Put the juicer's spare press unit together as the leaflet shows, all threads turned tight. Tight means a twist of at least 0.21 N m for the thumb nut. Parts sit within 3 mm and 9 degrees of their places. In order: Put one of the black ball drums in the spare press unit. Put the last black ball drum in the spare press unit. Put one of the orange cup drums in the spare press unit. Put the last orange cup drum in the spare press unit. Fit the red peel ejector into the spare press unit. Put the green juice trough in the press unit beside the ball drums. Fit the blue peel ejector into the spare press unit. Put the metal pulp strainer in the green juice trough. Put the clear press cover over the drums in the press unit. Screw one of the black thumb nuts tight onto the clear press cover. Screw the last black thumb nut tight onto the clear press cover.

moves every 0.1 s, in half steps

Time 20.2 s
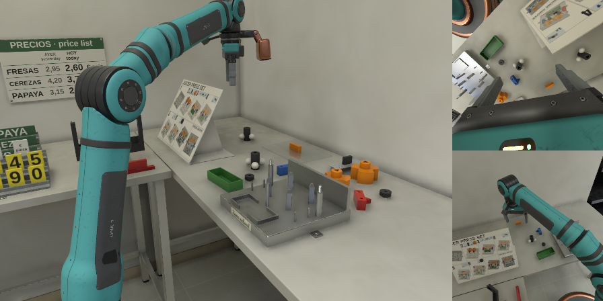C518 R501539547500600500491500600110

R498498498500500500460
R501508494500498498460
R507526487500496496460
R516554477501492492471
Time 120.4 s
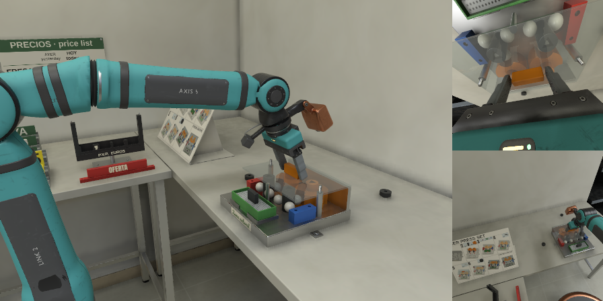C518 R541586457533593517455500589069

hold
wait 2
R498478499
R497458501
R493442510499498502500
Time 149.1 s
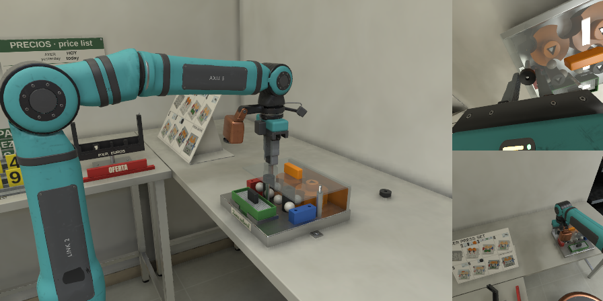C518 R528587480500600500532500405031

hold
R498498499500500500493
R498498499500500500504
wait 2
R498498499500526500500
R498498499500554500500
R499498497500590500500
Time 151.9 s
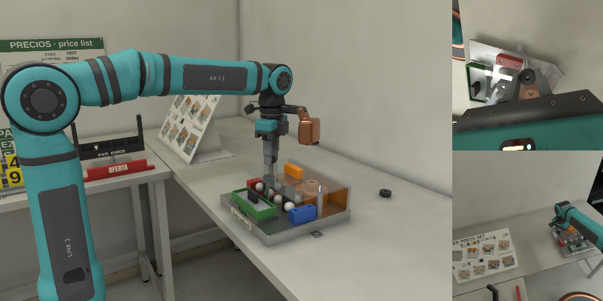C518 R528587480500600500555500583031

R497498499500638500500
R499498499500638500500
R498498499500638500500
R498498499500638500500
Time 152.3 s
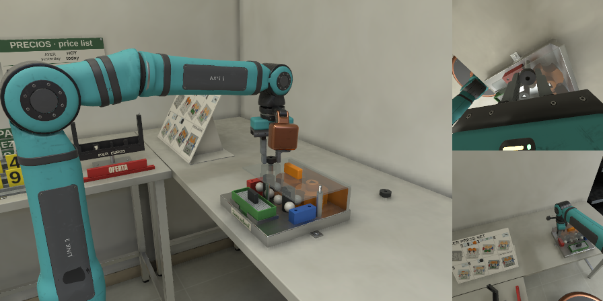C518 R528587480500600500599500517031

R498498500500636500500
R498498498500622500500
R498498499500600500510
R497498499500568500507
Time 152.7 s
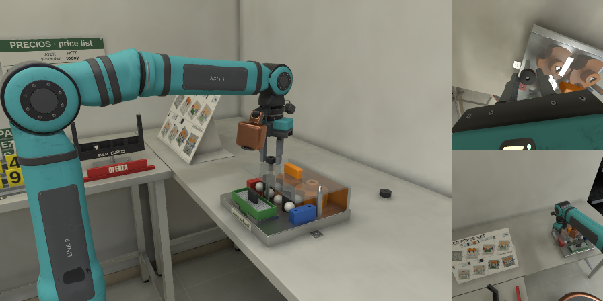C518 R528587480500600500585500447037

hold
R499498498500496500500
R499498498500462500500
R499498498500426500500
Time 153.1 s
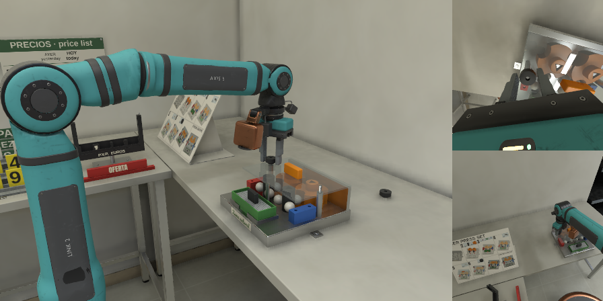C518 R528587480499600500580500440038

R499496498502394499500
R499496498502374499500
R497496499502364499500
R498498498500364500500
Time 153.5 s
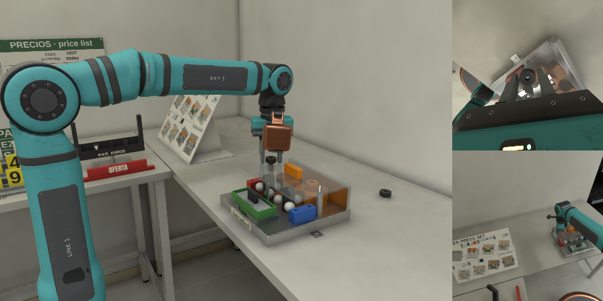C518 R528587480499600500600501503038

R498498498500362498500
R499498498500364498500
R496498498501362498500
R497498498500364500500
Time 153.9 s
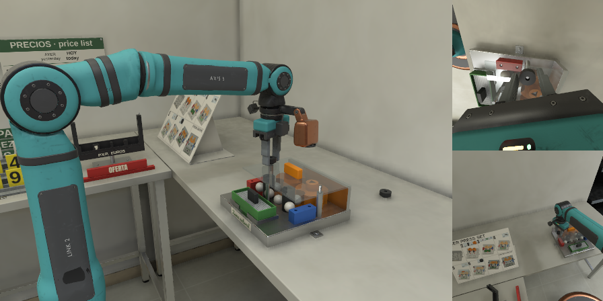C518 R528587480499600500567500574038

R499498499500362500500
R499498498500364500500
R499496498501362497500
R498496498502364498500
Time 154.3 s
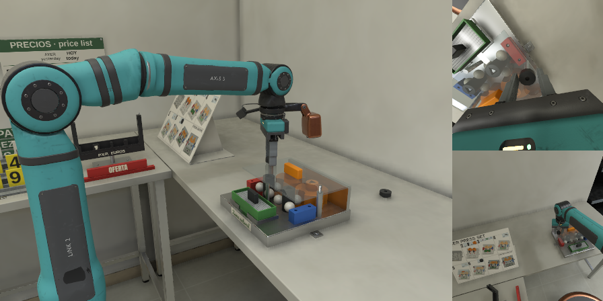C518 R528587480500600500483500599038

R498496498502362498500
R499498498500364500500
R499498497500362500500
R497498497500364500500
